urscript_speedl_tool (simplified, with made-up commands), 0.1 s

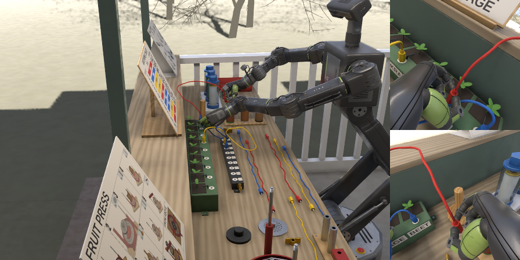R 140 722 2048, -49 76 -43, -67 -1 74, 2, tips 17 35 106, 19 58 108, 6 45 62, -10 43 56, -22 42 51. L 12 777 1895, -71 54 46, 54 -1 84, 1, tips 18 -36 105, 19 -59 107, 7 -45 62, -10 -43 55, -22 -42 51. Base. Camera 886, -1 40 92, 100 2 0

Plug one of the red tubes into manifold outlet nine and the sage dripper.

right: speedl(in_tool([0.000, 0.000, 0.000, 0.00, 0.00, 0.00]), a=5)
right: rq_move(255)
right: set_thumb([0.000, 0.000, 0.000])
right: set_index([0.000, 0.000, 0.000])
right: set_middle([0.000, 0.000, 0.000])
right: set_ring([0.000, 0.000, 0.000])
right: set_little([0.000, 0.000, 0.000])
left: speedl(in_tool([0.000, 0.000, 0.000, 0.00, 0.00, 0.00]), a=5)
left: rq_move(255)
left: set_thumb([-0.005, 0.034, 0.025])
left: set_index([0.000, -0.031, 0.026])
left: set_middle([0.000, 0.000, 0.000])
left: set_ring([0.000, 0.000, 0.000])
left: set_little([0.000, 0.000, 0.000])
set_base([0.000, 0.000, 0.00])
